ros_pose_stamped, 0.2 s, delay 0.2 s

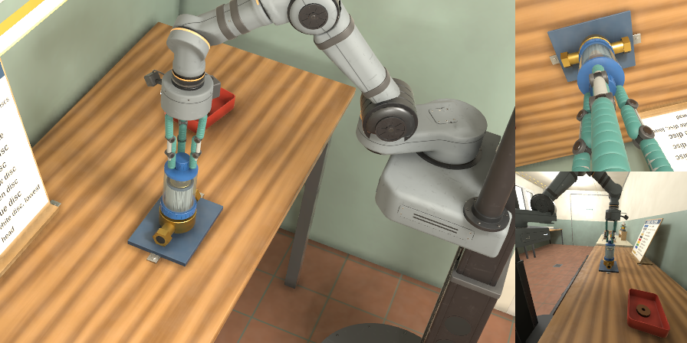R 553 241 205, -1 1 -100, -50 87 1, 34. Camera 17 1475 1394, 21 -71 -67, -92 -38 12
pose: {position: {x: 0.5534, y: 0.2411, z: 0.2050}, orientation: {x: 0.259, y: -0.966, z: -0.004, w: 0.002}}
gripper: {position: 0.0342}

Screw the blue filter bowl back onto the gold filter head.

pose: {position: {x: 0.5539, y: 0.2420, z: 0.2052}, orientation: {x: 0.245, y: -0.970, z: -0.001, w: -0.001}}
gripper: {position: 0.0464}
